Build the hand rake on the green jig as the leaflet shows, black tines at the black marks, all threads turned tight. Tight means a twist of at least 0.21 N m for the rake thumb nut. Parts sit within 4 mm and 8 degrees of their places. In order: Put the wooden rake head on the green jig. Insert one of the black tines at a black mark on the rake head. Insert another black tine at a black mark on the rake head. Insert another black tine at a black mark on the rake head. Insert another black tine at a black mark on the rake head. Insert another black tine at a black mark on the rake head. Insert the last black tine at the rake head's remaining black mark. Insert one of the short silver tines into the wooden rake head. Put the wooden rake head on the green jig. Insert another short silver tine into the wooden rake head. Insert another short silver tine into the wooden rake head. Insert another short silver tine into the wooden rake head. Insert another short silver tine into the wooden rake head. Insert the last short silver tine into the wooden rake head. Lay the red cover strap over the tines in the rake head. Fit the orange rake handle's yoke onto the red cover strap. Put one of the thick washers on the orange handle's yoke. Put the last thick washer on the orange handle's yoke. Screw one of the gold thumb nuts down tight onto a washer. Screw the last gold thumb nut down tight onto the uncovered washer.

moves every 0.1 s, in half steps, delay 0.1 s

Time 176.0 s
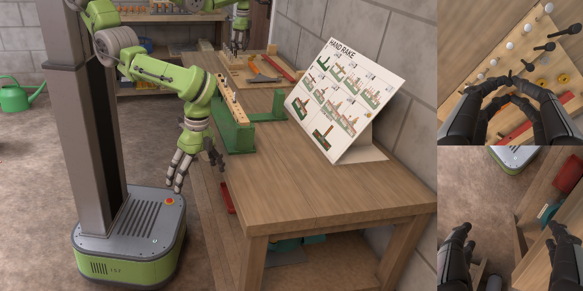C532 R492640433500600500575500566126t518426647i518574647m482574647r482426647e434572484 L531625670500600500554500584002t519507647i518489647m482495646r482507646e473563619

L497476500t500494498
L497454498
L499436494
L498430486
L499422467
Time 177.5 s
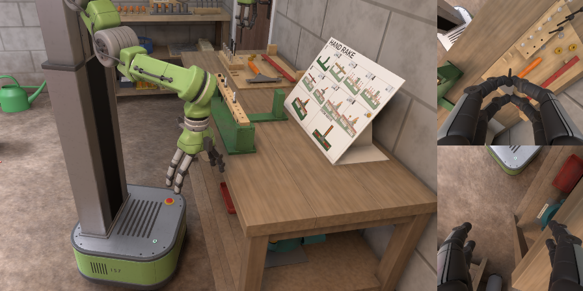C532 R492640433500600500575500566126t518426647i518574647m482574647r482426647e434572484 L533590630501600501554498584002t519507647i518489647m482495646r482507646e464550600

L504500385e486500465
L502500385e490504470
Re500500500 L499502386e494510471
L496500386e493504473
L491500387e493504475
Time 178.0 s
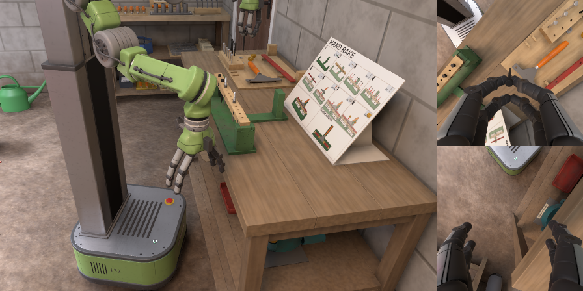C532 R492640433500600500575500566126t518426647i518574647m482574647r482426647e434572484 L534590600501600501554499584002t519507647i518489647m482495646r482507646e460550591

L483500387e490504476
L478502388e490500476
Re501496498 L472500388e492502477
L471500390e495502476
L470500392e496500478
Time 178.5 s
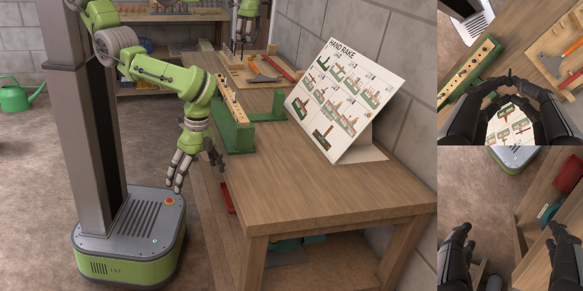C532 R492640433500600500575500566126t518426647i518574647m482574647r482426647e434571484 L530590571501600501554499584002t519507647i518489647m482495646r482507646e458551585

L470500392e500494476
L470500392e504494474
L470500392
L471500397
L474500407
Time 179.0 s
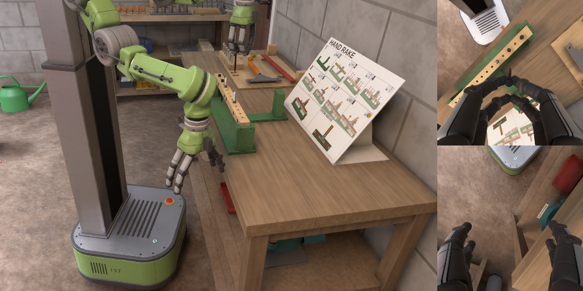C532 R492640433500600500575500566126t518426647i518574647m482574647r482426647e434571484 L523590543500600501554499584002t519507647i518489647m482495646r482507646e458550578

L480510429
L485520452
L490532476
L496536492
L497530500
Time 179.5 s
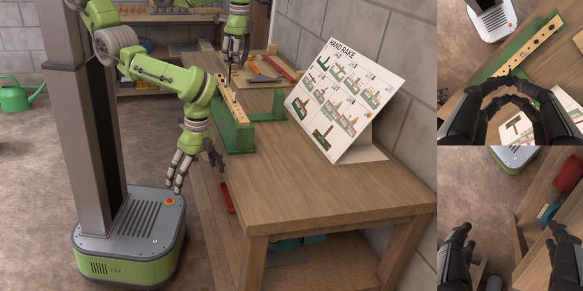C532 R492640433500600500575500566126t518426647i518574647m482574647r482426647e434571484 L518594526500600501554499584002t519507647i518489647m482495646r482507646e459551572

L498520503
L498512503
L499506502
hold
hold
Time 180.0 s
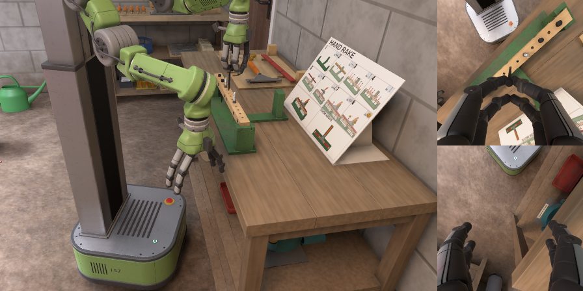C532 R492640433500600500575500566126t518426647i518574647m482574647r482426647e434571484 L518600526500600501554499584002t519507647i518489647m482495646r482507646e459554572

hold
hold
hold
L498500506
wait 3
L499504504497500500500
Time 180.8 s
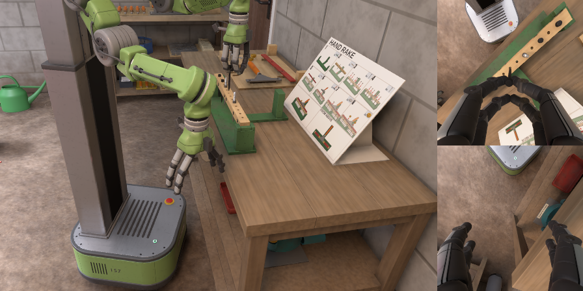C532 R492640433500600500575500566126t518426647i518574647m482574647r482426647e434571484 L518600526500600500554499584002t519507647i518489647m482495646r482507646e459554572

L499512504494500501500
L499520504
L499524504
L499534502
L499544502498500499500
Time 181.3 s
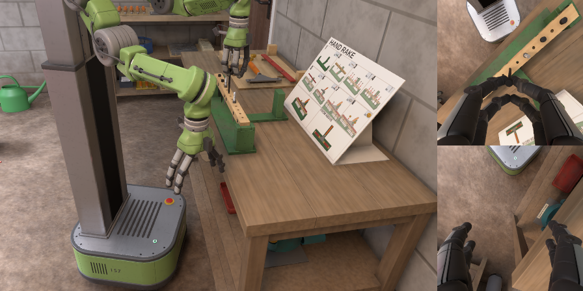C532 R492640433500600500575500566126t518426647i518574647m482574647r482426647e434571484 L518604527500600498554502584002t519507647i518489647m482495646r482507646e458556573

L497554500
L498556503498500496500t500496498i500507497m500505498r500495498
L498546503t500499499i500502499m500502499r500498499
L496532502t500501500i500499500m500499500r500501500
L499516502t500501500i500499500m500499500r500501500
